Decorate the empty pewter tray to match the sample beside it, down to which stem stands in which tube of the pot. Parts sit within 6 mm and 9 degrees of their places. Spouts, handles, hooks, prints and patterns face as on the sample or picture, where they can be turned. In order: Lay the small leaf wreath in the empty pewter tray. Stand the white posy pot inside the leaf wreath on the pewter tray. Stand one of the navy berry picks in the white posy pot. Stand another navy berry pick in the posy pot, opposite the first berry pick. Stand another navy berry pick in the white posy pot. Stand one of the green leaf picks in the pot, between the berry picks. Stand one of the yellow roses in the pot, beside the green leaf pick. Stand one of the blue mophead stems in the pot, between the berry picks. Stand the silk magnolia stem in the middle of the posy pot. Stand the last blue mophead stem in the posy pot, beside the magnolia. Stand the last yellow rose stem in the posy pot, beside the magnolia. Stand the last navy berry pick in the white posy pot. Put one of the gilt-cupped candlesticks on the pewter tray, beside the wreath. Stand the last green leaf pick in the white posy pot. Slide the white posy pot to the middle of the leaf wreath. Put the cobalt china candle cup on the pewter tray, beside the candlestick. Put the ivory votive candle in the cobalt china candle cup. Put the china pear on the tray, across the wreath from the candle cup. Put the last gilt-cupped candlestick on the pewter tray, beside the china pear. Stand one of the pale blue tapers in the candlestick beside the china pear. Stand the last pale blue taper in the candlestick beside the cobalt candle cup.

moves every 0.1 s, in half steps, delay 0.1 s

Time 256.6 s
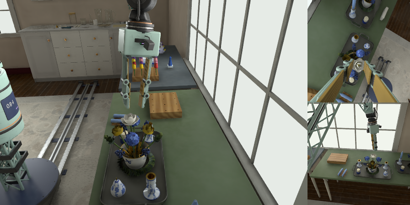C528 R481596438487598485411482459038e399448481

R476542611516466514500
R476546607516466514500
R478548607517466512500
R478550607517466512500
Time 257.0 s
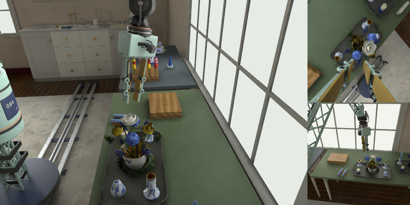C528 R476606464481598490428479434038e402449491

R478550605517466510497
R478552605519466510500
R477552603519466510500
R479556603519466510500
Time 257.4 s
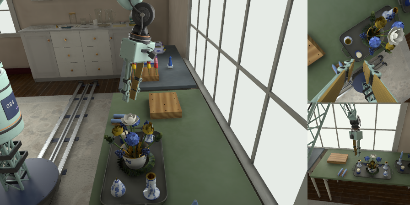C528 R472615482476597494446482418035e407453500

R479558603519466510500
R479560599521468510500
R479566595521468508500
R482574587519470506500
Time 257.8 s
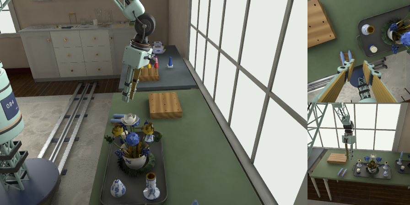C528 R467627503470595499469489406035e413460510

R481582581519474506500
R484584568515482504500
R484580554510488503500
R486566540
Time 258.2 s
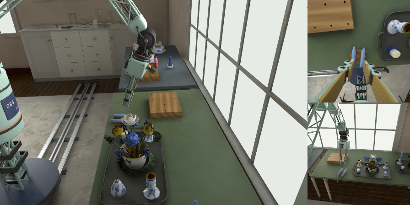C528 R463643519466594502486497401035e421471517

R493552523506498499500
R495530511504500498500
R498514502
hold
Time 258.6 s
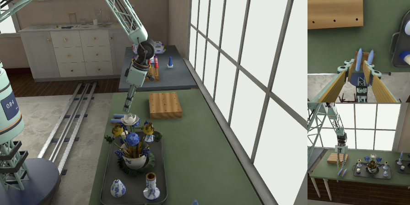C528 R462653524465594504488499401035e424476519

hold
hold
hold
R500512498
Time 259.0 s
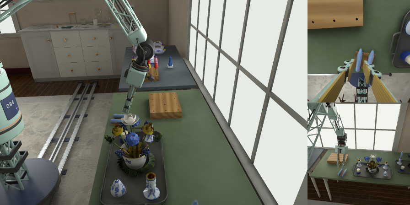C528 R462653524466594504487500401035e424476518

R500524498
R498532498
R496532500
R496528500
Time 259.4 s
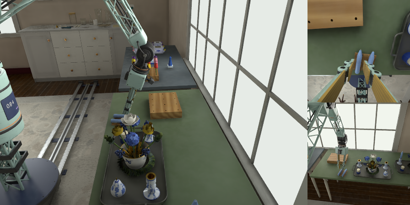C528 R461658523466594504487500401035e426480518

R496524500
R496516500
R498510500
hold
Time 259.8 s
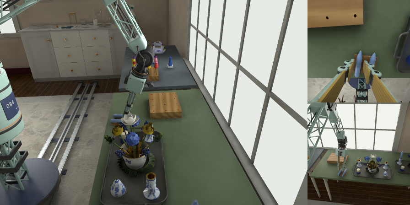C528 R461662523466594504487500401035e427483518

R500502500
R500500500500500500476
hold
hold
hold
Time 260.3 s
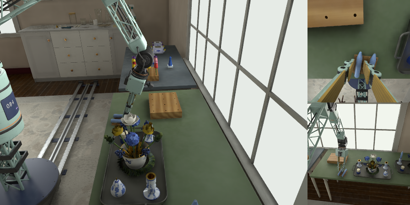C528 R461663523466594504487500401024e428483518

hold
hold
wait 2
R500488500
R500474498
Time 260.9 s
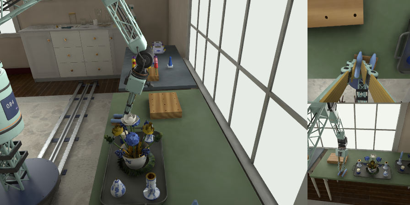C528 R461663523466594504487500401019e427482518

R496458486
R495452470502498498500
R492444449504498496500
R488440431507496491500
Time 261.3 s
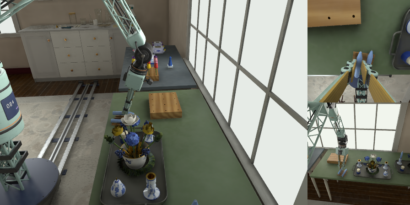C528 R460654519468595505488501401019e422473514

R489436417510494485500
R488434411514492478500
R487436407513490472500
R487440407513488470500
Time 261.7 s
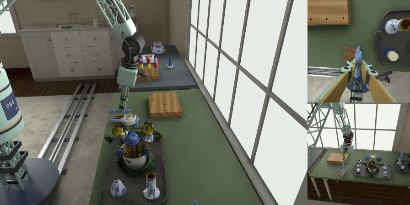C528 R458640502481597512494511401019e409456497

R489444407513488470500
R492446408513488470500
R494452410511490473500
R494456414509490473500
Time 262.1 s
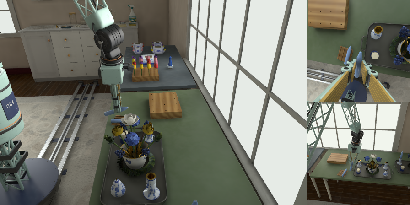C528 R455629483501598520506520402019e395444480

R495458416509490473500
R495458416509490473500
R495460416509490471500
R496462414509490471500
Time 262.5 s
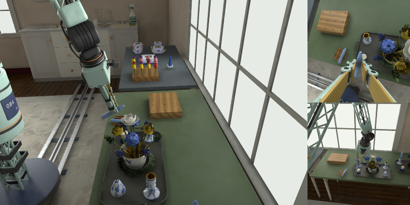C528 R454620465519594528517525405019e383438465

R496460408509490469500
R497458402508490467500
R500460397508490463500
R504462395508490463500
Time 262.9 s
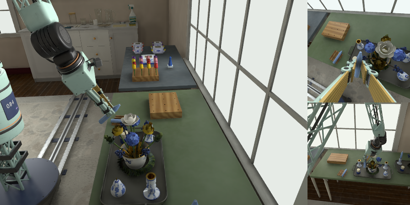C528 R454611445537586535530525408019e372438448

R510468394508492463500
R520476393508492461500
R528486394506492461500
R543500401506494461500
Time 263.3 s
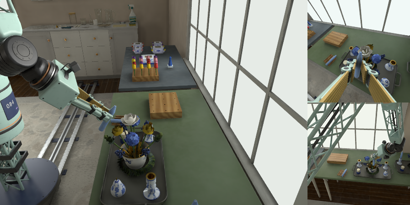C528 R456605423555572543542520412019e366446429

R554512411506496461500
R568530424503496459500
R577542437503498457500
R585554448504500461500
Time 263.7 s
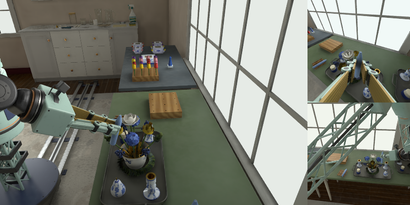C528 R468608405568555549552511415019e370466411

R585560454504502465500
R576560461503502472500
R567558466502504480500
R550552478501506488500
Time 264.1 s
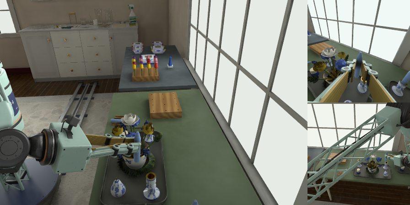C528 R485620395577538552555502417019e378492401

R533544488
R516530496498504498500
R506516501
R500508504
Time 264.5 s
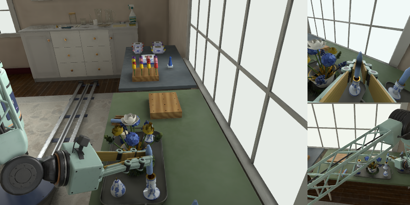C528 R490627392579534550553500415019e381499399

hold
hold
hold
hold
R502508502502500498500
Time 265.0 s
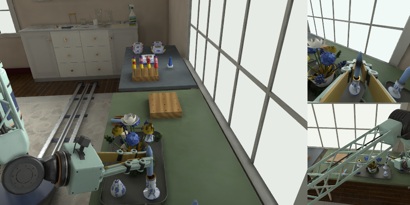C528 R490627392579535550553500415019e381499399

R502514502
R502516500502500498500
R500510500
R500508500
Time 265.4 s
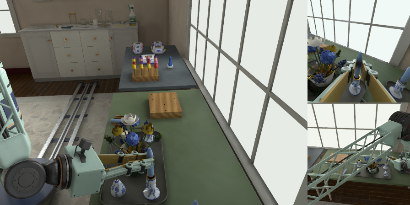C528 R491630392580534550553500415019e382502398

R500510500
R502514500
R502518500
R500522500
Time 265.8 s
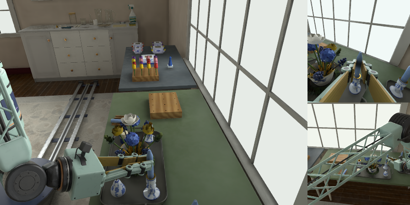C528 R491632392580533550553500415019e383504398

R500530500
R500532500
R500532502
R500528502
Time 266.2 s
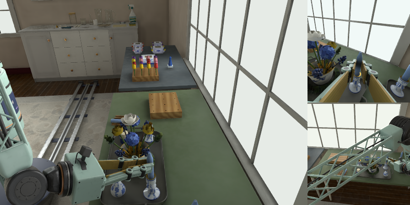C528 R491635392580532551553500416019e383508397

R500524502
R500518502
hold
hold
